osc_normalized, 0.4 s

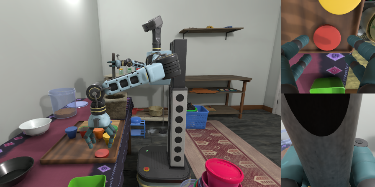R 523 -323 1078, 95 31 -5, 31 -95 0, 0, tips 19 12 115, 19 -17 84, -19 -20 80, -19 10 103. L 316 584 772, 0 0 -100, -100 -5 0, 58, tips 19 37 131, 19 -37 131, -19 -38 131, -19 38 131. Base. Camera 118 1118 1106, 5 -97 -22, -100 -5 -2

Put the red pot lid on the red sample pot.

[0.000, 0.000, 0.000, 0.000, 0.000, 0.000, 1.00, 0.000, 0.000, 0.000, 0.000, 0.000, 0.000, 0.000, 0.000, 0.000, 0.000, 0.000, 0.000, 0.005, -0.003, -0.262, 0.000, 0.000, 0.000, -0.06, 0.000, 0.000, 0.000, 0.000, 0.000, 0.000, 0.000, 0.000, 0.000, 0.000, 0.000, 0.000, 0.000, 0.000, 0.000]
